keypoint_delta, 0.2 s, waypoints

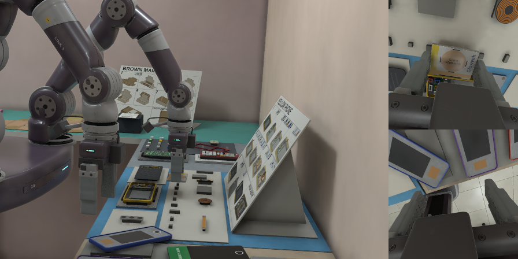R -168 333 964, 0 100 0, -18 0 -98, 94. L -27 395 1394, 0 100 2, -6 2 -100, 67. Base. Camera 455, 1 19 98, 100 -5 0

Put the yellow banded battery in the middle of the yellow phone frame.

R500500500501500500501500500 L457501482501500507498499498
